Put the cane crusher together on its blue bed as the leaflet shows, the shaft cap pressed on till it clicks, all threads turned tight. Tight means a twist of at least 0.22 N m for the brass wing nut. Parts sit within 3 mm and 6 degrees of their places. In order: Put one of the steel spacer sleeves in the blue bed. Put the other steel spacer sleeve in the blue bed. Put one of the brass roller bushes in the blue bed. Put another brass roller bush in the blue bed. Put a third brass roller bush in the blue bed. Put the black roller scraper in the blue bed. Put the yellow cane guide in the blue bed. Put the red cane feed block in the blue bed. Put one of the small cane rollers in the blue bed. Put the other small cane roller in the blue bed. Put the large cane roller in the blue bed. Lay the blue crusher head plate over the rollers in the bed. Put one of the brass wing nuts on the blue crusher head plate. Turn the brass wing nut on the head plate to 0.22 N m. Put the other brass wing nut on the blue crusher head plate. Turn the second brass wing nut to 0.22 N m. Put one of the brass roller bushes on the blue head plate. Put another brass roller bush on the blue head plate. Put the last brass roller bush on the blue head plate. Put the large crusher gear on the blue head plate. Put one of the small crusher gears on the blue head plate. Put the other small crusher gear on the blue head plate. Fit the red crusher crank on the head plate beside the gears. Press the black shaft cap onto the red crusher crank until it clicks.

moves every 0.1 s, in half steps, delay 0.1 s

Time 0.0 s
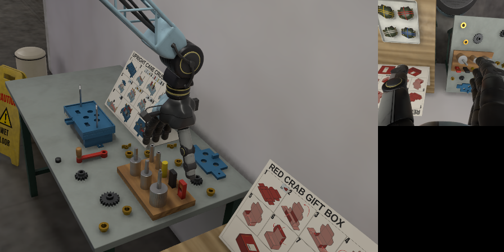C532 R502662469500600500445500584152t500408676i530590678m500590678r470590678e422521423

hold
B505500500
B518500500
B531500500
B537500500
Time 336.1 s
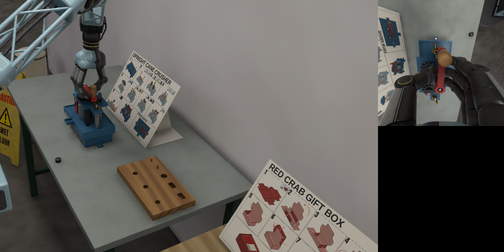C532 R417692606495600492416492446012t500482675i530517677m500517677r470517678e437564513

R500504500
R501506498
R501506498
R500506500
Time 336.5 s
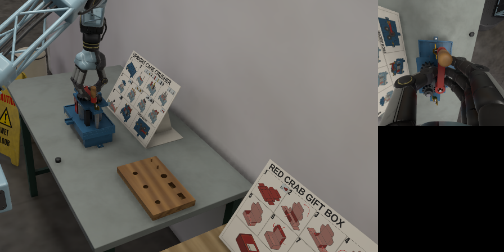C532 R417694605495600492416492446012t500482675i530517677m500517677r470517678e438565513

R500506500
hold
Rt500520491i500487495m500488495
hold
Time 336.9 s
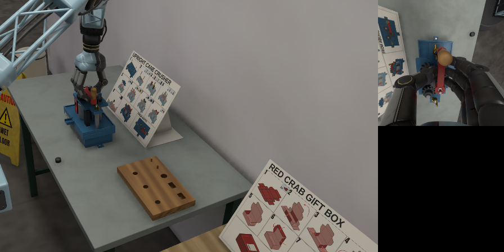C532 R417695606495600492416492446012t500482675i530517678m500517677r470517677e438566513

hold
R498500504
R497500505500498500500
hold
R498500504
hold
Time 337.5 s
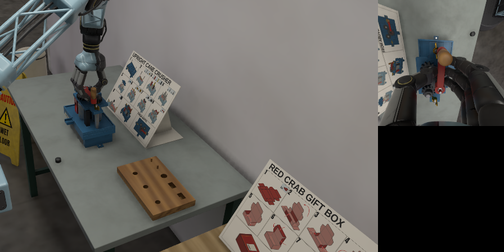C532 R417695606495600492416492446012t500482675i530517678m500517677r470517677e438566514

hold
Rt500516494i500490497m500491497r500490497
R499498502t500505498i500496499m500497499r500497499
R499500502t500499500i500501500m500501500r500501500
hold
Rt500499500m500501500r500501500
R499500502t500499500i500500499
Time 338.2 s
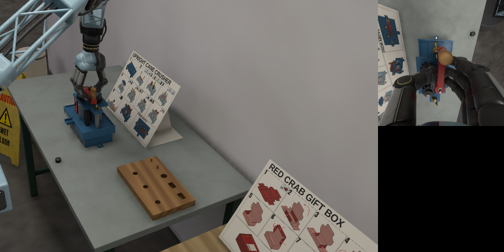C532 R417694606495600492416492446015t500481675i530520678m500519678r470519678e438566514

R499498502t500496500i500502500m500502500r500503500
R500494500t500491501i500507500m500507500r500508500
R500474500t500488501i500509500m500509500r500509500
R501456498t500487501i500506500m500506500r500506500
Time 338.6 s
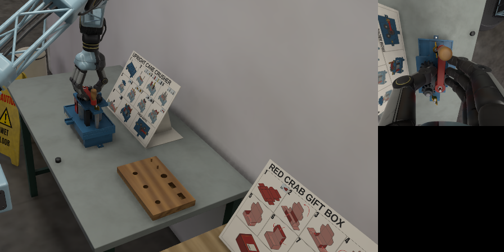C532 R416694606495600492416492446023t500477675i530523678m500523678r470523678e437566514

R500462500t500492501m500503500
Rt500498500
Rt500502500
hold
